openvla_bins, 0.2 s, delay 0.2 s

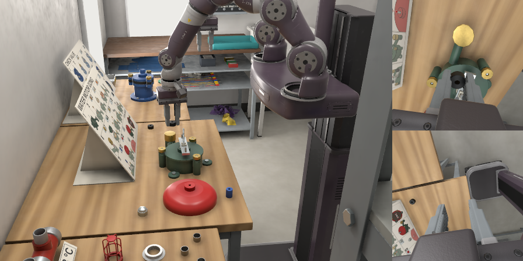R 36 -334 1589, 1 90 44, 100 -4 7, 35. L -81 -32 1347, 0 90 43, 97 -11 22, 22. Base. Camera 1545, -1 -90 -43

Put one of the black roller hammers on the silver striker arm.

128 128 128 128 128 128 96 133 133 128 127 129 130 0 128 128 128
